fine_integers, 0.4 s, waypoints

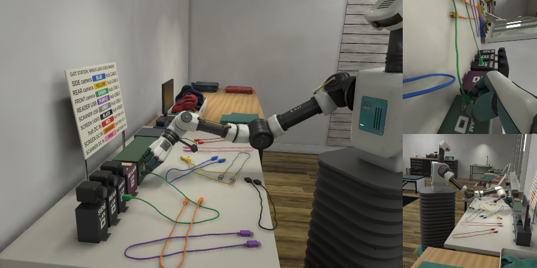R 679 -442 851, 62 -26 -74, 41 91 3, 1, tips 18 36 123, 16 59 126, 7 45 63, -10 43 55, -22 42 51. Base. Camera 945 636 1325, -40 -87 -28, -91 41 2
67910,-44195,85114,5274,23511,-1566,65,1821,3636,12346,1616,5898,12586,665,4504,6289,-1019,4314,5540,-2204,4201,5074,0,0,0

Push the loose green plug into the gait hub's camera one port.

68465,-45128,85151,5018,23436,-1484,0,2086,7155,10507,2408,2005,10378,649,4525,6276,-1071,4278,5573,-2162,4199,5078,22,-26,-3
